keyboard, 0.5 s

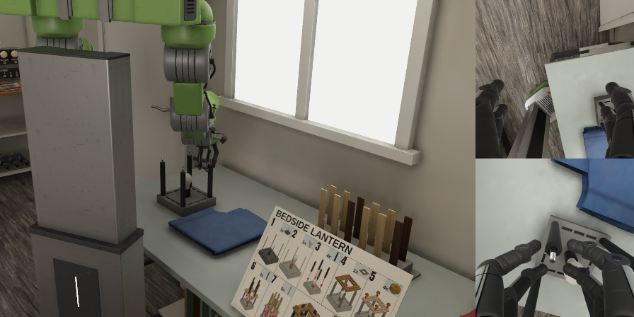R -100 659 1720, 1 100 1, -45 1 -89, 32, tips 19 -25 146, 18 24 146, -18 19 146, -18 -18 146. L -573 486 1777, 1 100 0, 87 0 49, 126, tips 18 74 147, 18 -74 147, -18 -74 147, -18 74 147. Base. Camera 826, 1 34 94, 100 -4 0

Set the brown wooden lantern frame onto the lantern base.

R> r24 z9 thumb 0 -3 0 index 0 4 0 middle 0 8 0 ring 0 -7 0
